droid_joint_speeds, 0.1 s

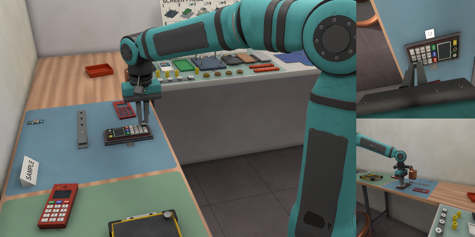R joints 33 -1 111 0 70 31, 537 -315 864, 0 0 -100, 90 43 0, 8. Camera 268 543 1372, 16 -86 -49, -98 -18 0

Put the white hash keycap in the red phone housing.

[0.00, 0.01, 0.03, 0.00, -0.04, 0.00, 0.93]
